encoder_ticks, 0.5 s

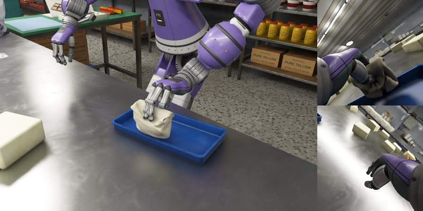R joints 60 54 -56 132 31 -74 51, 432 -136 93, 1 0 -100, 96 29 1, 21, tips 15 29 125, 24 65 126, 6 65 125, -10 40 66. L joints 90 82 -118 108 -52 -59 142, 492 433 88, 70 15 -70, -68 -14 -72, 9, tips 15 -30 125, 24 -55 126, 6 -54 126, -10 -42 59. Torso joints 446. Base. Camera 944 931 466, -62 -64 -46, -72 69 0
2733,2664,1412,3544,2401,1204,2623,21,15,29,125,24,65,126,6,65,125,-10,40,66,3073,2977,701,3272,1455,1381,3662,9,15,-30,125,24,-55,126,6,-54,126,-10,-42,59,446,0,0,2048

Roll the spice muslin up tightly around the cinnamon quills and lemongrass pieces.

2733,2664,1412,3544,2401,1204,2623,21,15,29,125,24,65,126,6,64,126,-10,40,66,3067,2973,703,3254,1448,1379,3677,4,15,-33,124,23,-52,125,6,-52,125,-10,-41,63,447,0,0,2048
